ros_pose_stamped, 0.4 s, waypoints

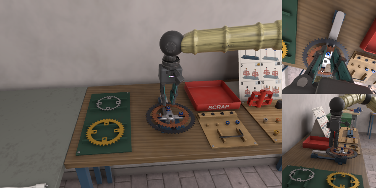R 730 -37 106, 0 0 -100, -18 -98 0, 23. Camera 119 229 558, 81 -20 -55, -25 -97 -2
pose: {position: {x: 0.7298, y: -0.0371, z: 0.1057}, orientation: {x: -0.996, y: 0.092, z: -0.001, w: 0.000}}
gripper: {position: 0.0235}

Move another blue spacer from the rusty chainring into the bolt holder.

pose: {position: {x: 0.7291, y: -0.0387, z: 0.0839}, orientation: {x: -0.996, y: 0.092, z: -0.002, w: 0.000}}
gripper: {position: 0.0229}
